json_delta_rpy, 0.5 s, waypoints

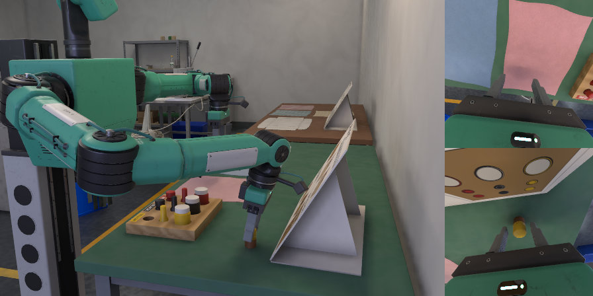R 602 -164 839, -20 0 -98, 0 -100 1, 50. L 380 318 941, 0 -1 -100, -1 -100 1, 59. Base. Camera 803 -1067 1250, -28 94 -22, 96 28 -2

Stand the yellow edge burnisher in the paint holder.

{"right": {"position": {"x": 0.6, "y": -1.9, "z": 0.0}, "rotation": {"roll": 0.0, "pitch": -0.2, "yaw": 0.0}}, "left": {"position": {"x": 0.6, "y": -1.9, "z": 0.0}, "rotation": {"roll": 0.2, "pitch": 0.0, "yaw": 0.3}, "grip": 0.53}, "base": {"forward": 0.0, "left": -0.1, "turn_left": 0.0}}
